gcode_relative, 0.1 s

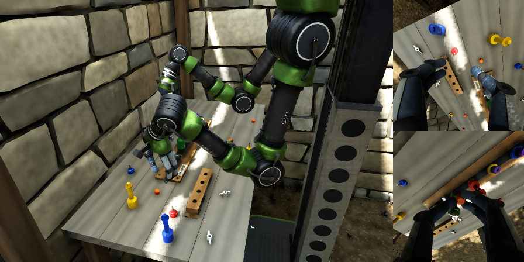R 544 -42 1014, -2 -5 -100, -51 -86 6, 7, tips 0 -11 144, 12 13 146, -12 13 146. L 429 342 987, 0 0 -100, 90 -43 0, 46, tips 0 32 145, 12 -31 146, -12 -31 146. Base. Camera 133 889 1476, 27 -83 -50, -96 -28 -5

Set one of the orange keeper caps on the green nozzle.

T1 G91 G1 X-9.0 Y9.4 Z2.8 A-0.2 B-0.1 C1.1 S0.0
T2 G91 G1 X-6.3 Y16.6 Z-8.6 A0.0 B0.0 C0.0 S45.2
